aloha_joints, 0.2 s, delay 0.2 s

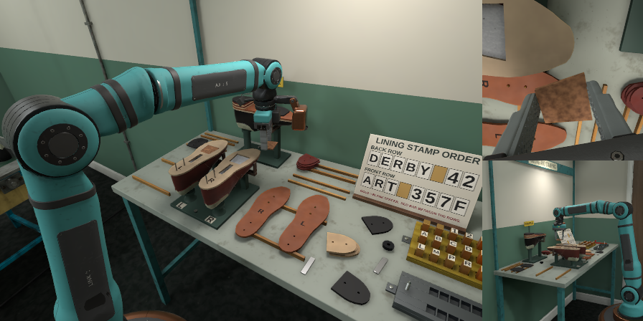R joints 23 5 93 0 82 63, 656 -254 177, 1 0 -100, 100 7 1, 49. Camera -123 -499 611, 78 34 -52, 36 -93 -7
[0.405, 0.080, 1.618, 0.003, 1.434, 1.100, 0.44]

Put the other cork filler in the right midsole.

[0.334, -0.058, 1.758, 0.008, 1.435, 1.440, 0.42]
